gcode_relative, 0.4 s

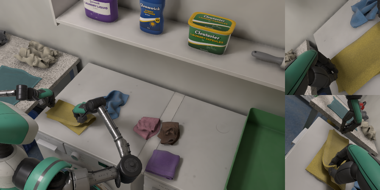R 477 -39 897, 1 5 -100, 10 99 5, 0, tips 14 44 122, 18 58 125, 3 57 125, -12 52 122, -27 54 110. L 495 168 898, 5 -1 -100, -99 11 -6, 0, tips 15 -43 123, 22 -53 126, 4 -50 125, -12 -51 122, -27 -53 109. Base. Camera -224 -719 2066, 62 30 -72, 44 -90 0

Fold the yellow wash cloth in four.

T2 G91 G1 X-7.6 Y-3.0 Z-0.4 A-0.2 B-0.8 C1.1 S43.9
T2 M100 (thumb) 0.0 28.0 1.5
T2 M100 (index) 0.2 -25.4 0.4
T2 M100 (middle) 0.0 -24.9 1.3
T2 M100 (ring) -0.3 -25.5 0.3
T2 M100 (little) -0.6 -22.9 0.3
